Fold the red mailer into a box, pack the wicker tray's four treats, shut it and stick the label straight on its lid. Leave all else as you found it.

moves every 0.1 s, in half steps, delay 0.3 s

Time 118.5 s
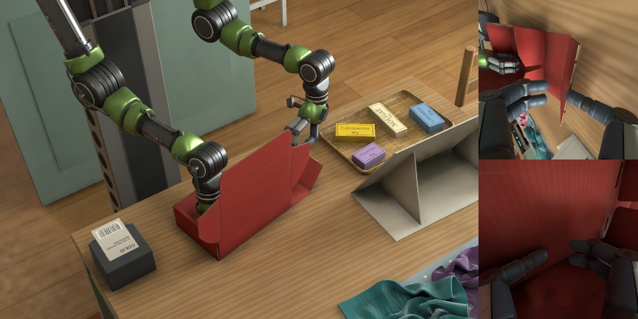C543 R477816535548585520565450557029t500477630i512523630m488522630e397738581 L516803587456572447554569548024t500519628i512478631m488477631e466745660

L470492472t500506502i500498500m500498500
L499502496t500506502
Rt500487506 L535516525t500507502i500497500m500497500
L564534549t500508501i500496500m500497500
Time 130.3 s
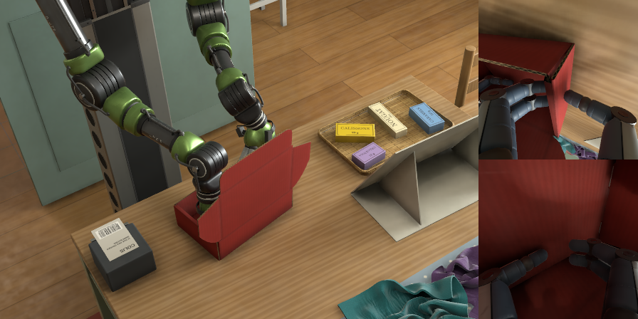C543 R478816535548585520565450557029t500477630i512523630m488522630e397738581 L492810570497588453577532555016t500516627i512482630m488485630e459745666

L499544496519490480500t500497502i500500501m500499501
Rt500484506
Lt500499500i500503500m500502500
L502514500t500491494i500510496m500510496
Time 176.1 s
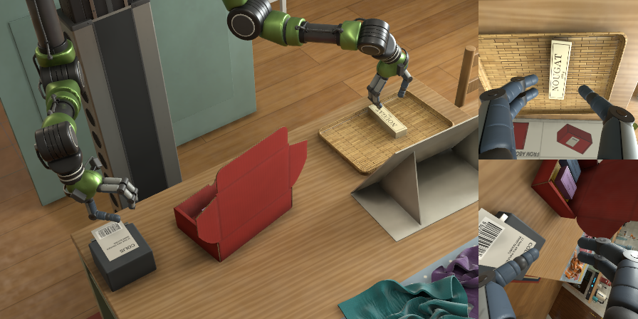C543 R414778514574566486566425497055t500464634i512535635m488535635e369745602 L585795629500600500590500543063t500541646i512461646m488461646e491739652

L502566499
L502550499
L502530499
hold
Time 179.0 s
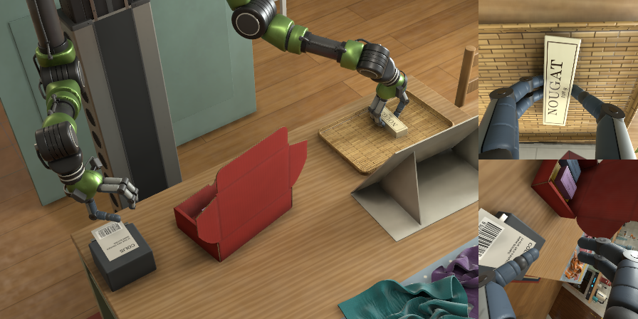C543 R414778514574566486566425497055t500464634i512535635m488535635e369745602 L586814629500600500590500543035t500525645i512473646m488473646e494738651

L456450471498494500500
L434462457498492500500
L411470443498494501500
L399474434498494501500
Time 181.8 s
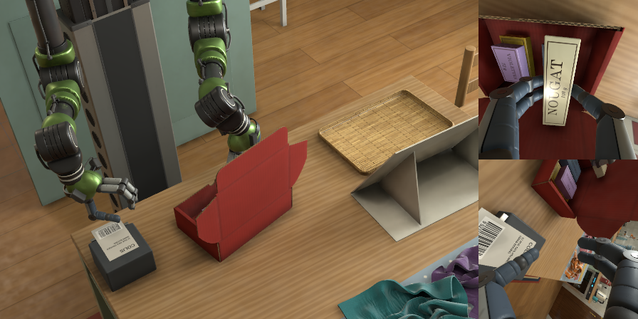C543 R414778514574566486566425496055t500464634i512535635m488535635e369745602 L484795553505598479574511566035t500525645i512473646m488473646e462741637

L502522499514500503500t500497499i500503499m500503499
Lt500501500i500499500m500499500
Lt500502500i500498500m500498500
Lt500503500i500496500m500496500
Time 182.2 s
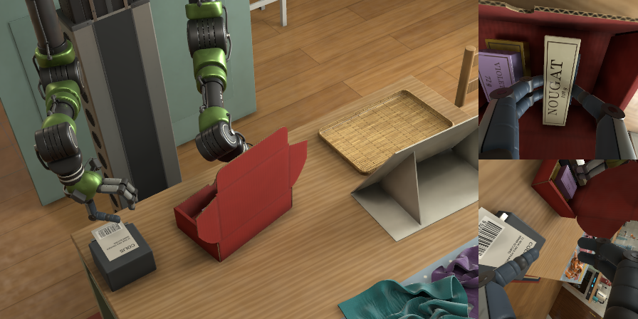C543 R414778514574566486566425496055t500464634i512535635m488535635e369745602 L482806549501600498573501568036t500525645i512473646m488473646e463734621

Lt500504500i500496500m500496500
Lt500508500i500494500m500494500
Li500496500m500496500
hold
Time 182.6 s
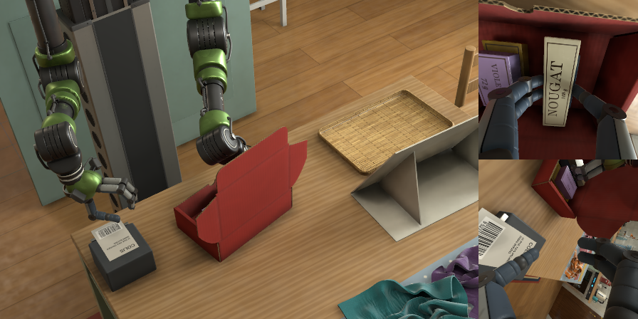C543 R414778514574566486566425497055t500464634i512535635m488535635e369745602 L482807550500600500573500568040t500528645i512471646m488471646e463733620

hold
hold
hold
L501478502486498499500
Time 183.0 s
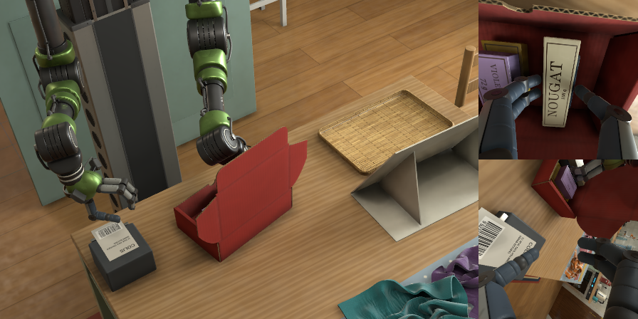C543 R414778514574566486566425496055t500464634i512535635m488535635e369745602 L482807550500600500573500568053t500535645i512466646m488466646e463733620

L500450508472494497500
L504436519461490499500
L509438531458486502500
L523448543462482505500
L537456552467478508500
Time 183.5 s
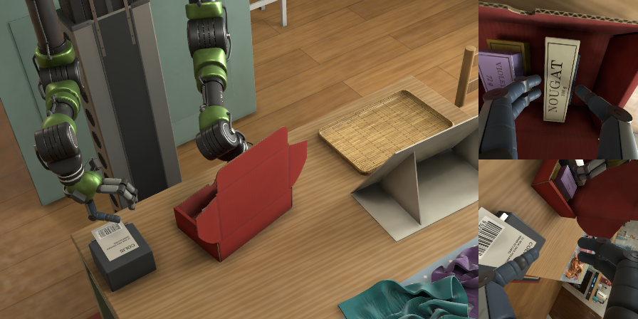C543 R414778514574566486566425496055t500464634i512535635m488535635e369745602 L482804550501600493572504569053t500535645i512466646m488466646e463736625

L549462553472476512500
L553466552478474515500
L558468549480472516500
L560470550480472516500
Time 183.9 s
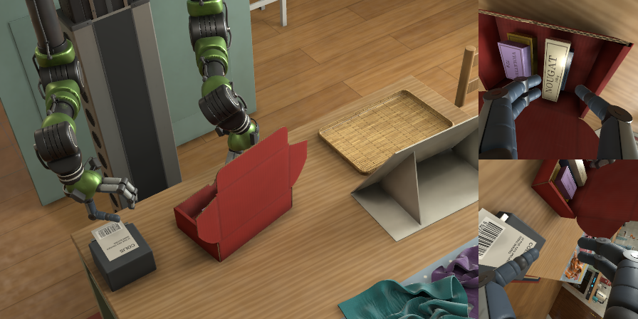C543 R414778514574566486566425497055t500464634i512535635m488535635e369745602 L484793556501596471565521573053t500535645i512466646m488466646e463742643

L561472552482472516500
L561474554482470516500
L565476555482470516500
L567480553478470515500
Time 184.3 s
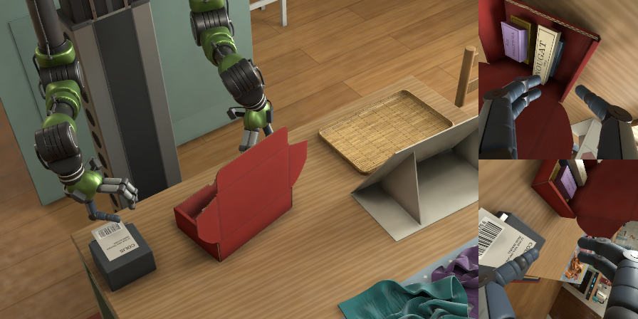C543 R414778514574566486566425496055t500464634i512535635m488535635e369745602 L492788564499592460553535578053t500535645i512466646m488466646e463745654

L569482556476470515500
L570486558472470514500
L574488559472470512500
L576492560470470511500t500501500i500499500
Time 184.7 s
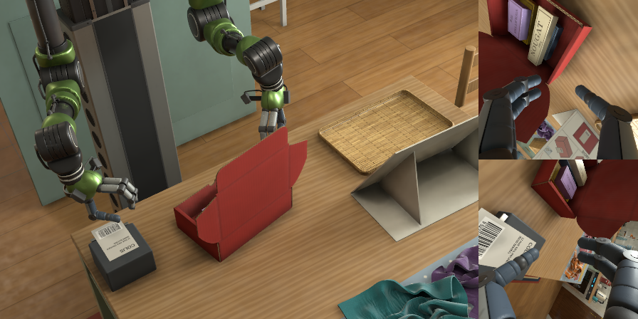C543 R414778514574566486566425497055t500464634i512535635m488535635e369745602 L504782574498585448533550580053t500535645i512466646m488466646e462745662

L580494561470470511500
L578498558473470510500
L558500541480480507500
hold
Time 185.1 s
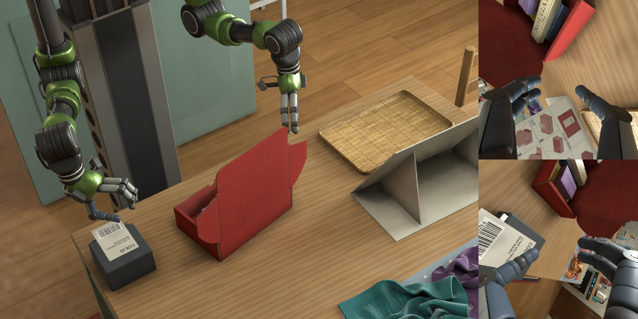C543 R414778514574566486566425497055t500464634i512535635m488535635e369745602 L516779584502575434515565575053t500535645i512466646m488466646e457745668

L511504505498496501500
L502504499
hold
hold
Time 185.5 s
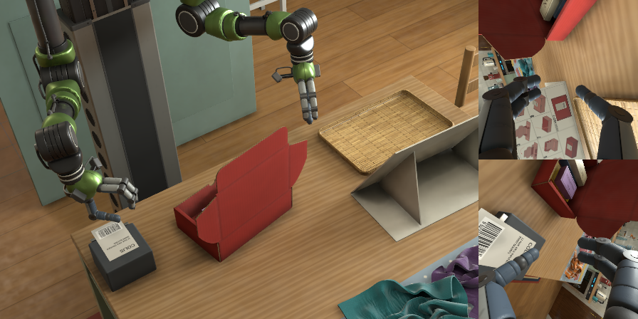C543 R414778514574566486566425497055t500464634i512535635m488535635e369745602 L526778592508566426503574567054t500536645i512465646m488466646e454745669

R500498498 L502498499
R502484499e497482514 L502486499e485482509
R502468499e497464514 L502468499e485464509
R502454499e496450516 L500454498e485448509
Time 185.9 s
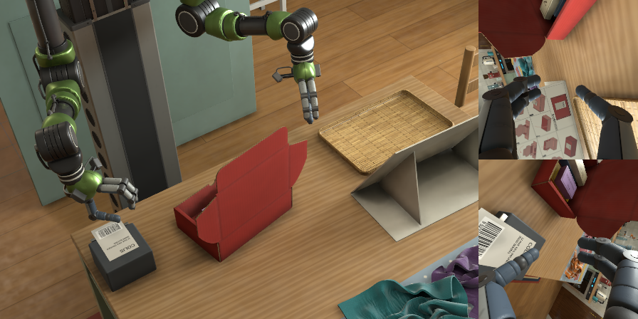C543 R414778514574566486566425497055t500464634i512535635m488535635e369745602 L526778592508566426502575567054t500536645i512465646m488466646e454745669

R500454498e496446516 L500454498e485446511
R500464498e496458516 L500464498e485456511
hold
hold
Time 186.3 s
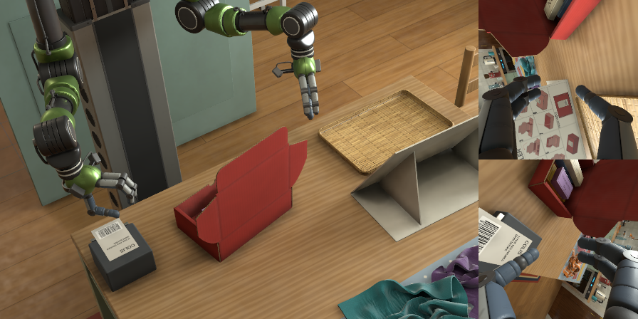C543 R414774514574566486566425497055t500464634i512535635m488535635e369741602 L526774592508566426502575567054t500536645i512465646m488466646e454741669

hold
hold
B497495504
B492482514
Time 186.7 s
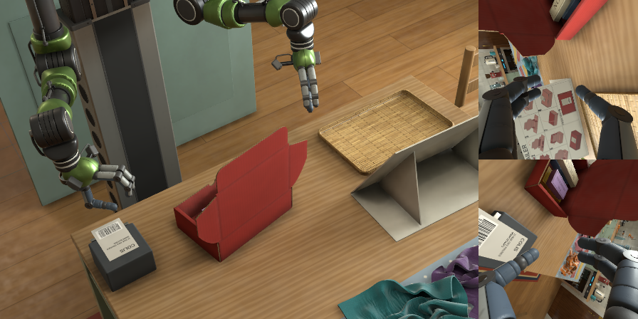C543 R414768514574566486566425497055t500464634i512535635m488535635e369735602 L526768592508566426502575567054t500536645i512465646m488466646e454735669

B486467525
B481456533
L487496493500500498500 B479452536
B480455533
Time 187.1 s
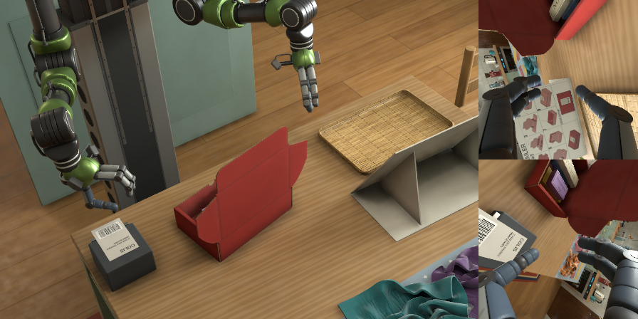C543 R415768514574566487567426497055t500464634i512535635m488535635e367735601 L526769593509566426501575567054t500536645i512465646m488466646e451735670

B485466526
B492482515
hold
hold
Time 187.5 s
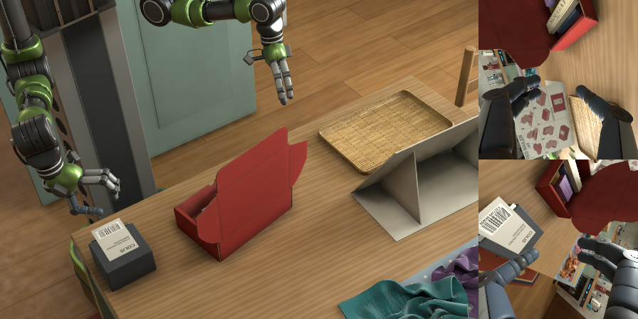C543 R405768511575566495566425504055t500464634i512535635m488535635e352735593 L507767601517566427495575566054t500536645i512465646m488466646e428735670

hold
hold
hold
hold
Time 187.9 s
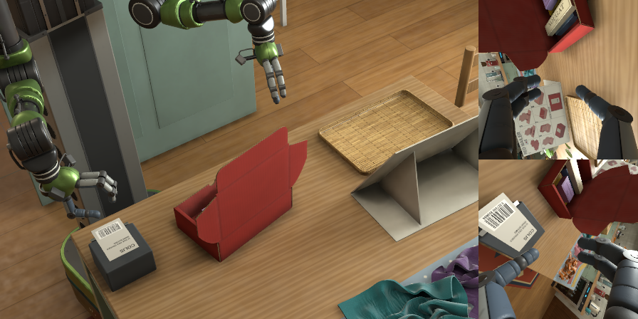C543 R405768510575566497566425506055t500464634i512535635m488535635e348735591 L505768603519566427492575566054t500536645i512465646m488466646e424735669

hold
hold
hold
hold
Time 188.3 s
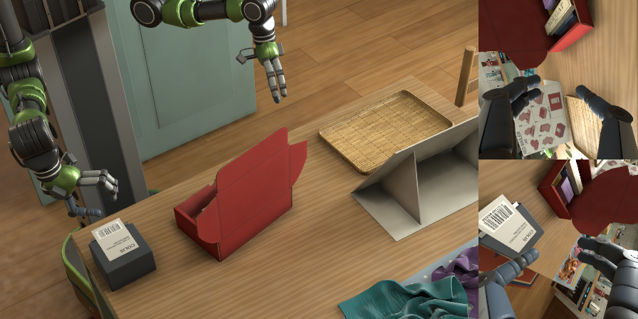C543 R405768511575566497566425506055t500464634i512535635m488535635e348735591 L505768604519566427493575566054t500536645i512465646m488466646e423735670

hold
hold
Ri500500501m500500501
Rt500494505i500506505m500506505
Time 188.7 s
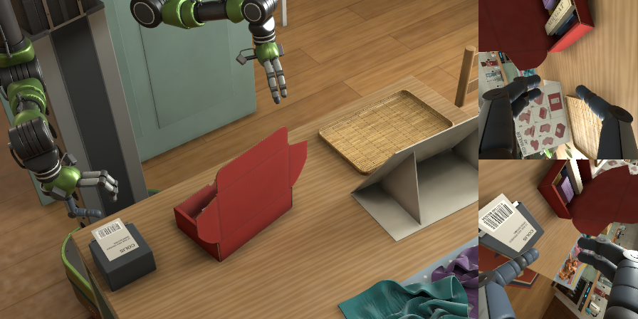C543 R406768511575566497566425506055t500464634i512535635m488535635e348735591 L506768603519566427492575566054t500536645i512465646m488466646e423735670

Rt500481511i500518511m500519511
Rt500472512i500530511m500530511
Rt500472507i500527507m500527507
Rt500478502i500521502m500521502
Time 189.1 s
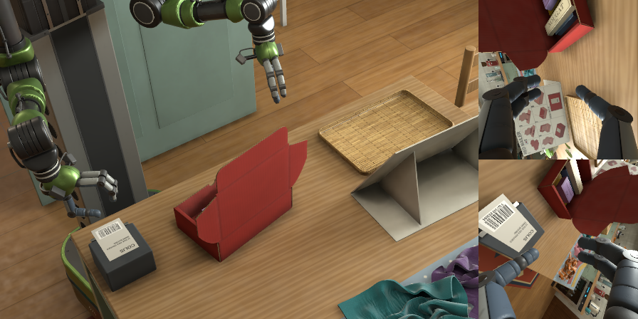C543 R405768511575566497566425506057t500463635i512537636m488537636e348735591 L505768604519566427492575566054t500536645i512465646m488466646e423735670

Rt500488499
hold
Ri500501500
R510498502 L505504487
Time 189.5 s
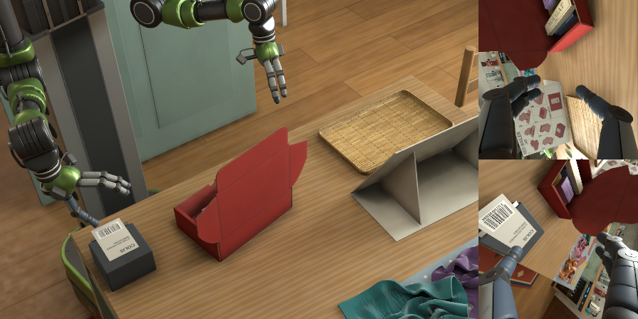C543 R406768511575566497566425506122t500430646i512569647m488569647e348735591 L506768603519566427492575566054t500536645i512465646m488466646e423735670

R534476521500506498500 L516502450501498502500
R563452538501510496500 L530502411501494504500
R585438548501514494500 L541502382501492504500
R594434546502514492500 L547502374503492505500
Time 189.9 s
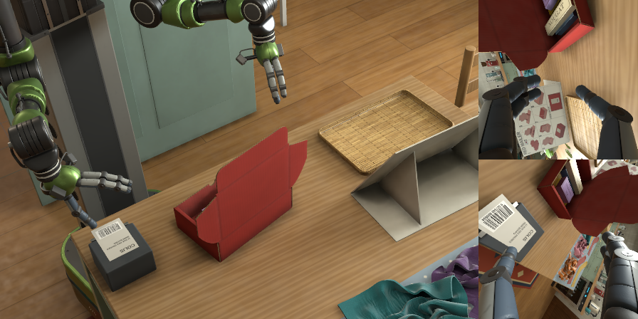C543 R406768511575566497566425506126t500425645i512574647m488574647e348735591 L506768603519566427492575566054t500536645i512465646m488466646e424735670

R597438540502514492500 L552500373503492505500
R599440532502514492500 L555498376502492507500t500505500i500495500m500494500
R601444527502514492500 L560496379501492506500t500506500i500494500
R602448523502514492500 L564494382501492504500t500505500i500495500
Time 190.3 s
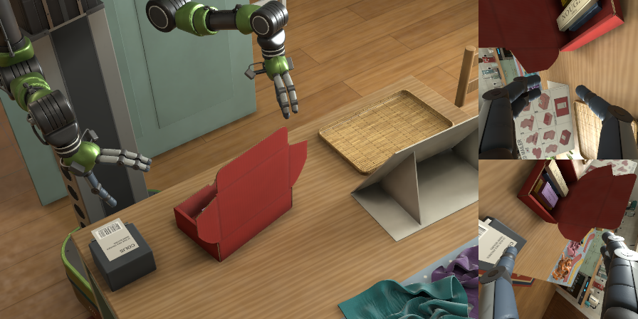C543 R419757519576564491564423500126t500425645i512574647m488574647e348735592 L512768584520568429488574567054t500536645i512465646m488466646e436735662

R603450517502514492500 L570494383501492504500t500510500i500490500m500490500
R604454511502512492500 L567494393501494504500
R605458507502512492500 L549496426
R606462503502514492500 L524498461501498502500i500497500
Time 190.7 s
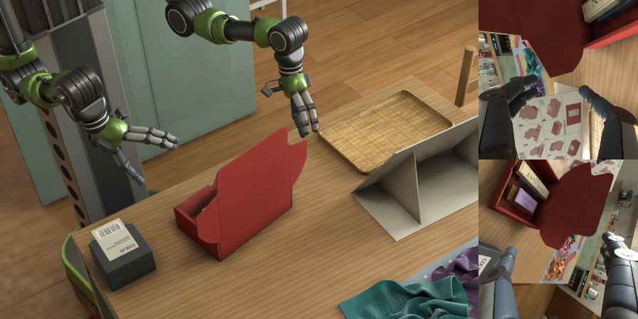C543 R436747524578561484561421494126t500425645i512574647m488574647e351735588 L523767564521569431482573566065t500541645i512460646m488460646e451731648

R604464503502514492500 L507502487
R603466498502514492500t500505500i500495500m500495500 L500502498
R607470491502514492500t500512500i500488500m500488500
R612474480502516492500t500512500
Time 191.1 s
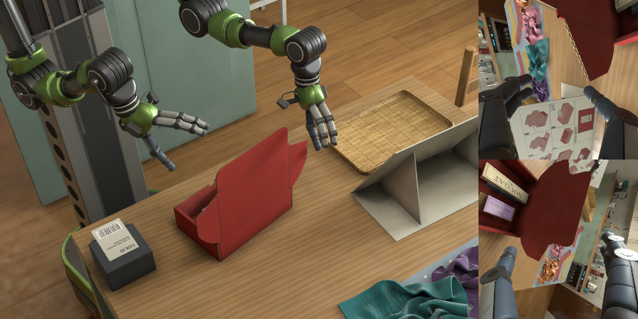C543 R454739525578558478557419488126t500425645i512574647m488574647e361734581 L530766552521570432479572566080t500549645i512452646m488453646e461725636

R619480469502516492500t500511500i500490499m500490499
R612484463501514494500t500511500i500490499m500490499
R579490472t500512500i500489500m500489500
Rt500511500i500488500m500488500
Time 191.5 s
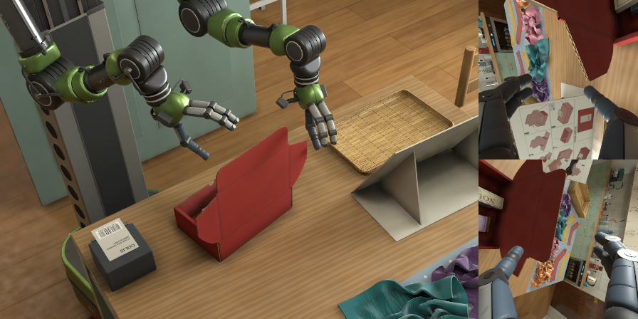C543 R472734524579555472552416483109t500437646i512562647m488563647e373731576 L530766552522570432479572566080t500549645i512452646m488452646e461724636

Rt500511500i500488500m500488500
Rt500511500i500488500m500489500
Rt500511500i500488500m500488500
Rt500512500i500488500m500488500
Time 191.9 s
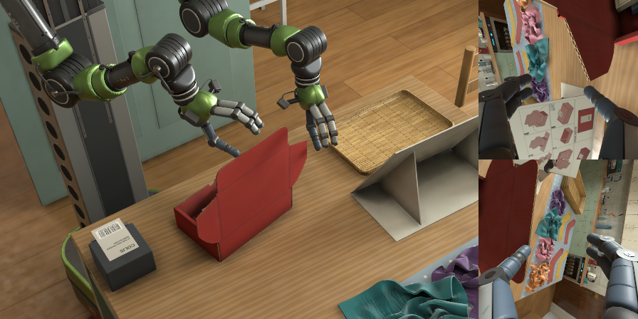C543 R485732520578554468550416480083t500450646i512550647m488550647e384726571 L531766552521570432479572566080t500549645i512452646m488452646e461724636

Rt500511500i500489500m500488500
R503504495t500505499i500497499m500497499
R503504495t500513497i500490498m500490498 L503504495
Rt500504499i500497499m500497499
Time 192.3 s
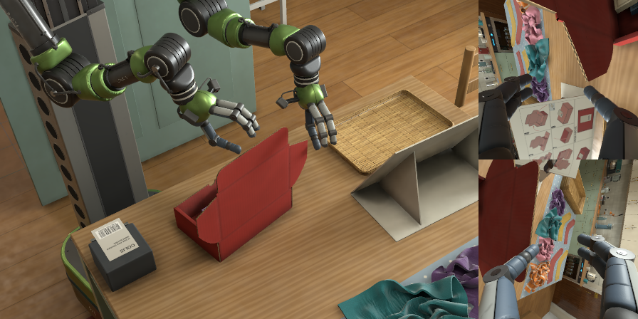C543 R485731520578553468549415480056t500463646i512536647m488536647e384726571 L530766552522570432479572566080t500549645i512452646m488452646e461725636

Rt500511498i500491499m500491499
Rt500496501i500502501m500501501
hold
Rt500494502i500504501
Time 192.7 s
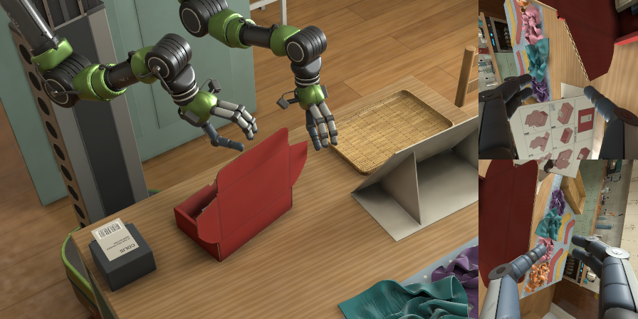C543 R485732520578553468549415480039t500473644i512528645m488529645e384726571 L530766552521570432479572566080t500549645i512452646m488452646e462724636

hold
R501516494
R502532492
R493538502
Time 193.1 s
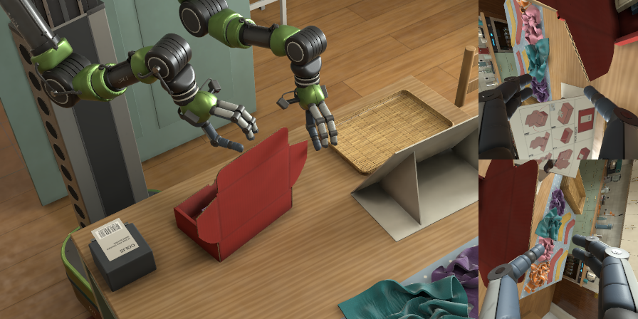C543 R485732520578553468549415480043t500469645i512530646m488529646e384726571 L530766552521570432479572566080t500549645i512452646m488452646e462724636

R478530521
R463522540
R455520549t500497500
R455526551500500500500t500494500
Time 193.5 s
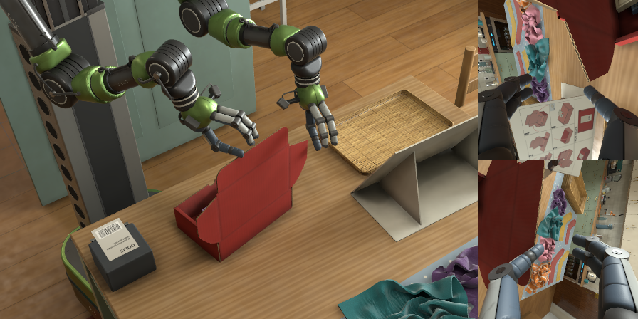C543 R484735520578553468549415480042t500471646i512530646m488529646e383726571 L530766552521570432479572566080t500549645i512452646m488452646e462724636

R460532548t500492501
R463542540t500490502 L503506497
R469554536t500488502
R478568523500500498500t500484503
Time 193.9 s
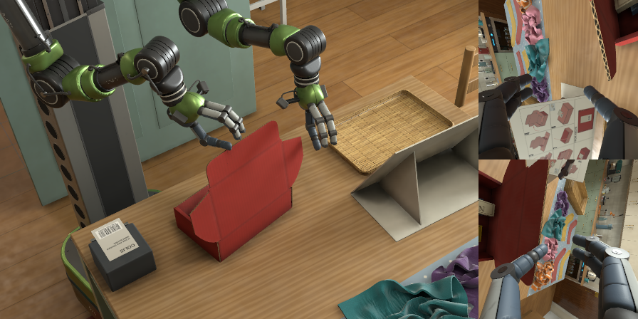C543 R477737528579553468549415480037t500476644i512530646m488529646e376730577 L530766552521570432479572566080t500549645i512452646m488452646e462724636

R485580509499500496500t500479504
R497588495499500494500t500474506
R504582483498500491500t500475504
R510572476496500491500t500483502
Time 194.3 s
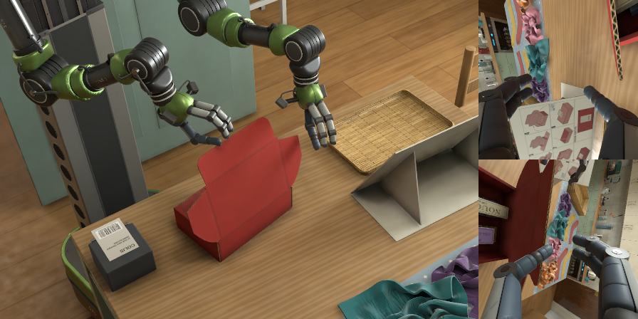C543 R471743534579552467548415481030t500483641i512530646m488529646e368733582 L530765552522570432479572566080t500549645i512452646m488452646e462724636

R515568471497500489500t500488500i500501500m500501500
R502554482t500505499i500497499m500497499
R478534497499502498500t500519496i500492498m500492498
R445514505501502506500t500524494i500488497m500489497
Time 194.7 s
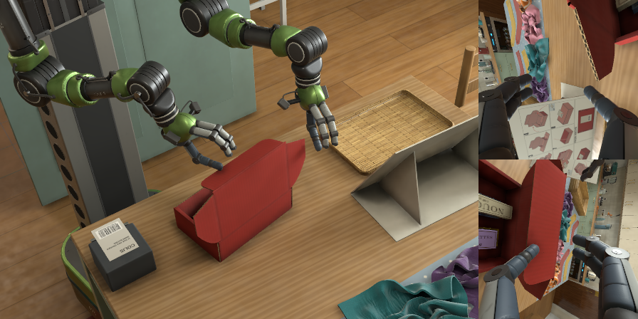C543 R472756532581548467544412482053t500460646i512530646m488529646e362734585 L531766552521570432479572567080t500549645i512452646m488452646e462724636

R418500499503500511500t500500501i500504501m500505501
R405498475507500514500t500486503i500511502m500512502
R406500446507500514500t500486504i500509502m500509502
R415506426507500514500t500492501i500508501m500508501
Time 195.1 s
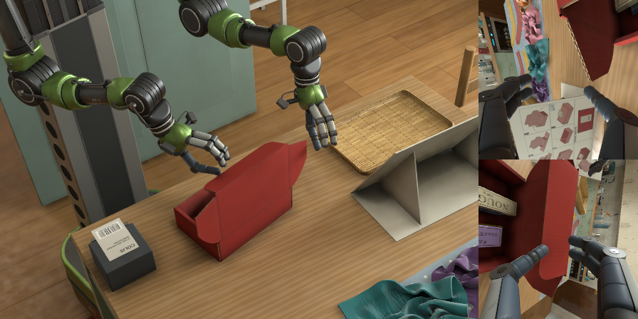C543 R467760531581547466544412482026t500479642i512522644m488522644e358735586 L530766552521570432479572566080t500549645i512452646m488452646e462724636

R423512419507500514500t500499500i500502500m500501500
R447516413506500516500t500494500i500508500m500508500
R476516406505500514500t500499500i500502500m500502500
R512514392505500514500t500493500i500508500m500508500
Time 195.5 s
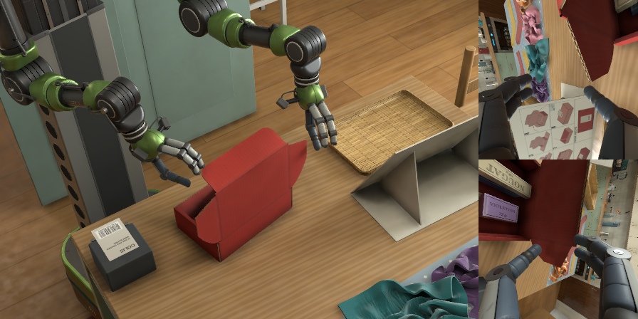C543 R451760523577555468551416479052t500464646i512533647m488533647e353735588 L530766552521570432479572566080t500549645i512452646m488452646e462724636

R537518381505502514500t500499500i500501500m500501500
R555518386505502514500t500492500i500508500m500508500
R561518402505502514500t500499500i500501500m500501500
R561516426503500511500t500492500i500508500m500508500
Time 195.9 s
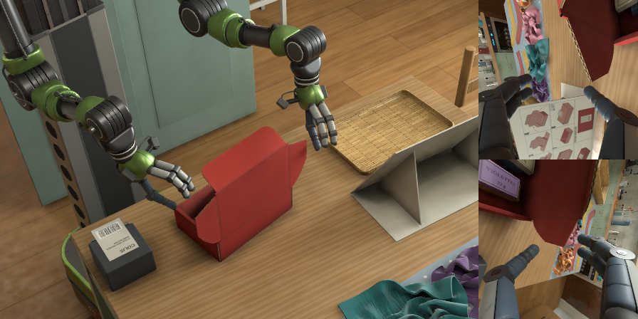C543 R448762507573562471557421477062t500460646i512539647m488539647e359734580 L530766552522570432479572566080t500549645i512452646m488452646e462724636

R560514449504500509500m500506500
R546510470502500507500
R529506484
hold
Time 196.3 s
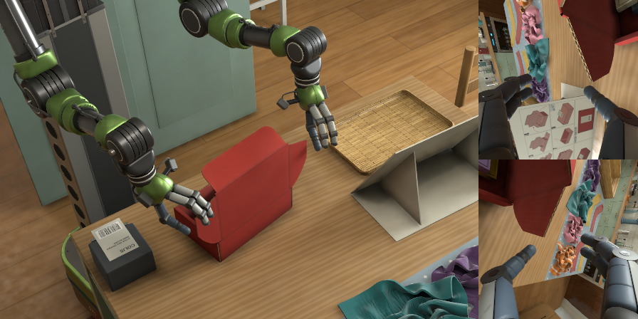C543 R457765491568568472563426474072t500455646i512544647m488544647e373728565 L530766552522570432479572567080t500549645i512452646m488452646e462724636

hold
R503504497
hold
R504504501 L499504496
